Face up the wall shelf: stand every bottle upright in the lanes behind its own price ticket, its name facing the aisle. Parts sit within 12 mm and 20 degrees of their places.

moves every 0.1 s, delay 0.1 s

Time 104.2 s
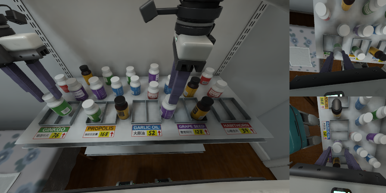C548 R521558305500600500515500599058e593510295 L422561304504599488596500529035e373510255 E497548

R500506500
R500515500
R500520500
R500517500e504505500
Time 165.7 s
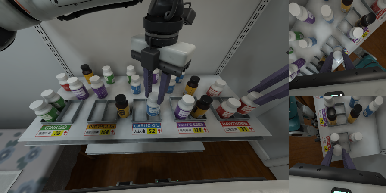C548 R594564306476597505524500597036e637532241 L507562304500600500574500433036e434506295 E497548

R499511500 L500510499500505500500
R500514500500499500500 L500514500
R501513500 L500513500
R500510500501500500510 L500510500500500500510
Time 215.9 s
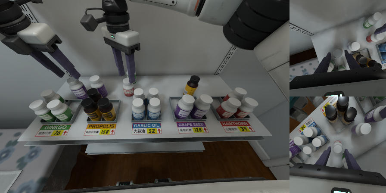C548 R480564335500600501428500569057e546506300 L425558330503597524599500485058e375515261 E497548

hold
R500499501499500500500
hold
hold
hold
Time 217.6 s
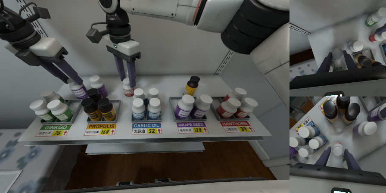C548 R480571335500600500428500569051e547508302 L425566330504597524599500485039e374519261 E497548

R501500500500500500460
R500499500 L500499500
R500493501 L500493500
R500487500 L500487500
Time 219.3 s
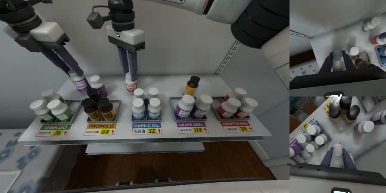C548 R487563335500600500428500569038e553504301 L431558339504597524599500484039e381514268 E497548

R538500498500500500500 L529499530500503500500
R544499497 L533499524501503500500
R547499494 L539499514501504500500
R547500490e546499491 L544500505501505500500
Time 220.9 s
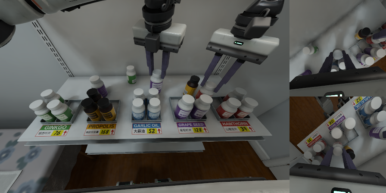C548 R565563319500600500428500569038e621514272 L518558330511597521588500452039e439504294 E497548

R532500500 L541500477500503500500
R526500499e510504485 L534500479500502500500e528494494
R519500499 L525500483
R513501498500501500500 L517501488500501499500
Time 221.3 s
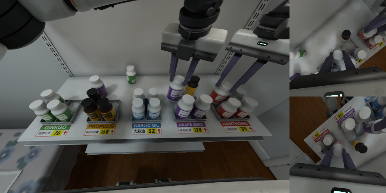C548 R577563319500600500428500569038e626517266 L533558321511597521586501450039e452502292 E497548

R507503499 L510503493
R503506500 L505506497
R501511500 L502511499
R500514499 L500514499
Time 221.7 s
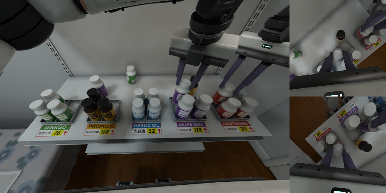C548 R579566319500600500428500570038e627519264 L536561319513597521586500449039e454503292 E497548

R500513500 L500513500
R500510500500500500510 L500510500500500500510
R500506500500500500507 L499506500500500500507
hold
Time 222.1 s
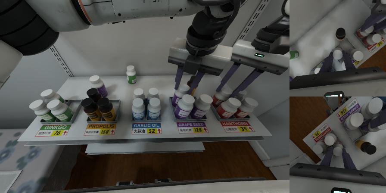C548 R579570319500600500428500570038e628520264 L536565319513597521586500449049e454505293 E497548

hold
R500500500
hold
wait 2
R500494500 L500494500
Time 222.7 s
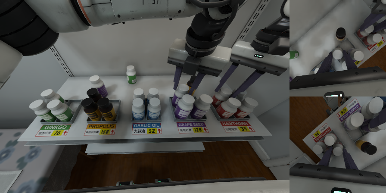C548 R579571319500600500428500570045e628520264 L536566319513597521586500449046e453505293 E497548

R500488500 L500488500
R500491500 L500491500e502502501
R500497500 Le502512505
R500499500500500500510 L500500500500500500510e502515506
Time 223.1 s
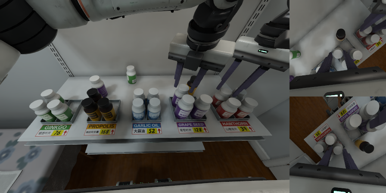C548 R579567319500600500428500570045e628519265 L536562319513597521586500449046e454507294 E497548

R500494500 L500494500e502503501
R500488500 L500488500500498501500e503490495
R499485501 L498489501498490501500
R498486501 L496493503495480502500
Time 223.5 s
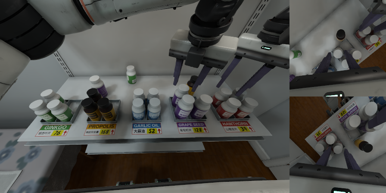C548 R579564319500600500428500570055e627518265 L536559319511597521588500452056e456505293 E497548

R496488502500500499500 L491497507493468502500
R495490503501501499500 L486499509491458502500
R492493505501502499500 L480500513489453500500
R490498506501502499500 L476500517489452498500
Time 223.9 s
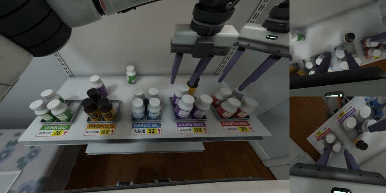C548 R577559320501600501429500570055e625515268 L531558322500599511600500503056e461505291 E497548

R486500508501502499500 L471500521490452496500
R484500510502503499500e490491511 L467500524490452495500
R481500511502503498500e487489513 L464500526491452493500
R479500512502503498500e485490515 L464500526493453492500
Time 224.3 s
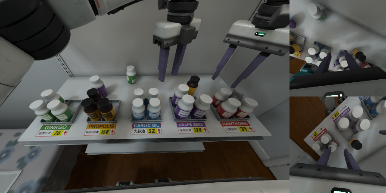C548 R572559323502600502431500573055e622513271 L520558330502600497578500562056e456507293 E497548

R479500513502504498500 L464500526495453491500
R480500512502504498500 L465500528497452490500
R481500511502504498500 L465500527499452489500
R482500510502503499500 L465500526500453489500
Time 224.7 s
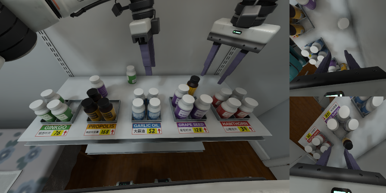C548 R562558329506600505436500577055e613508279 L502558343522598499507500600056e429510296 E497548

R484501509501503499500 L468499524502458490500
R487502508501503499500 L472500522503466493500
R490502506501502499500 L477502518502479496500
R493501505501501499500 L481505515501491498500
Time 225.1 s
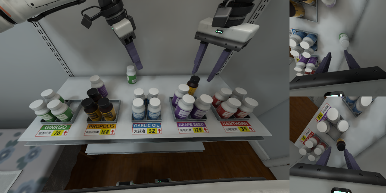C548 R555559333509599506440500580055e608507284 L488558354530594517452500588056e413511292 E497548

R495501504501501499500 L486506511
R496501502 L489505508
R498500501 L494503504
L497502502
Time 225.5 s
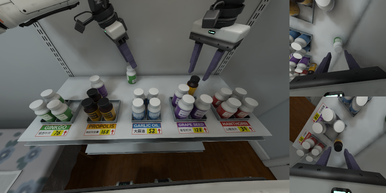C548 R553559334510599507441500581055e606506285 L483560358531593519448500585056e411512292 E497548

R500500500
hold
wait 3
L501500500
hold
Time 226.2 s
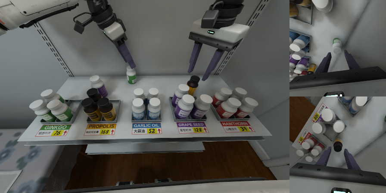C548 R553559334510599507441500580055e606506285 L482561358531593519448500586056e411513292 E497548

hold
hold
R500509500 L500509500
R500517500e502503500 L500518500
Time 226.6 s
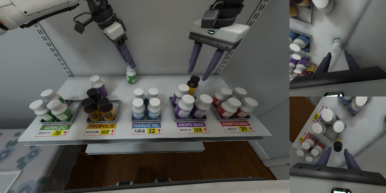C548 R553561334510599507441500580055e606507285 L482562358531593519448500586056e411513292 E497548

R500517500 L500520500
R500512500 L500514500
R500507500 L500508500
R500503500
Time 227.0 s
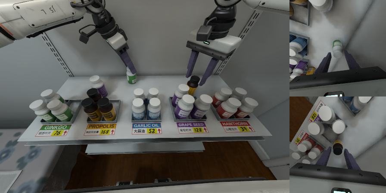C548 R553566334510599507441500580055e607508285 L482568358531593519448500586056e410516292 E497548

hold
R500500500500500500460 L500499500499500500460
R500500500500500500460 L500499500499500500460
R500500500500500500460 L500500500500500500460
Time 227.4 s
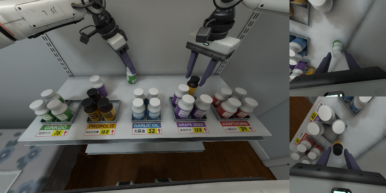C548 R553567334510599507441500580055e607508285 L482568358531593518448501586047e410516292 E497548

L500500499500500500460
R500500500500500500464 L499500499500500500490
L500500500500500500490
R500499500 L500499501500500500490
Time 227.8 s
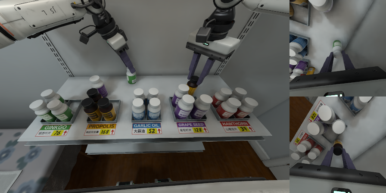C548 R553567334510599507441500580035e607508285 L482568358531593518448500586035e410516292 E497548

R500493500 L500494500500500500490
R500486500 L500487500
R500483500 L500482500
R500483500 L500483500
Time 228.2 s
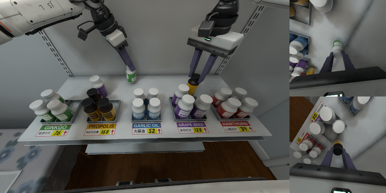C548 R553563334510599507441500581035e606507285 L482565358531593518448500586035e411515292 E497548

R500489500 L500489500
hold
hold
R500500500
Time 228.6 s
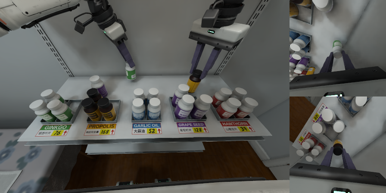C548 R553559334510599507441500580036e606506285 L482561358531593518448500586035e412513292 E497548

R500500500500501500500
R498500500500503500500 L499500499500499500500
R495500500500507500500 L496500499500498500500
R487500500500518500500 L488500498501495500500
R478500500500528500500e479490510 L480500497500491500500
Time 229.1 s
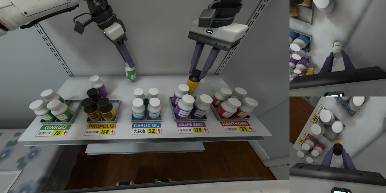C548 R551559334510599506448500586036e603505287 L481561358530593519446500584035e409513291 E497548

R466499501500536499500e467486514 L470500495500486500500
R456499501501540500500e459487517 L461500494500481500500
R447500501501542500500e453490517 L453499492500478500500
R443500500500542500500e449492515 L448499489499476500500
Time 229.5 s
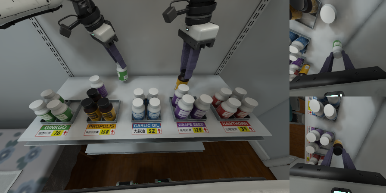C548 R535559334513599500502500600036e585500294 L466561356525593526427500569035e397512283 E497548

R442500499500543500500e448494512 L447500486499475500500
R442500498501543501500e449496508 L448500484499475500500
R442500496501542501500e451498504 L454500480499474501500
R442499494501542500500e452500501 L460500475499474501500
